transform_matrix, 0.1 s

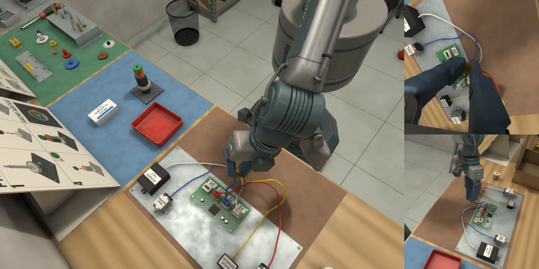R 691 89 82, 13 -24 -96, -68 68 -26, 14. Camera 919 219 650, -37 -39 -84, -62 78 -9
matrix: -0.718 -0.683 0.134 0.691 -0.692 0.682 -0.236 0.089 0.070 -0.262 -0.962 0.082; gripper: 0.014

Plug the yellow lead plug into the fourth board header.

matrix: -0.787 -0.586 0.191 0.699 -0.614 0.771 -0.166 0.082 -0.050 -0.249 -0.967 0.084; gripper: 0.000
